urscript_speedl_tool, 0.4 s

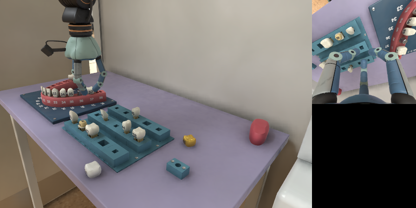R -195 221 612, 2 100 2, 14 -2 99, 26, tips 0 -21 147, 18 11 146, -18 10 146. Base. Camera 335, 1 40 92, 100 -4 0

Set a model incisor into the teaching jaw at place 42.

speedl(in_tool([-0.132, -0.059, 0.065, 0.03, 0.05, -0.15]), a=5)
rq_move(209)
set_thumb([0.000, 0.000, 0.000])
set_index([0.000, 0.000, 0.000])
set_middle([0.000, 0.000, 0.000])
set_base([0.000, 0.000, 0.000])
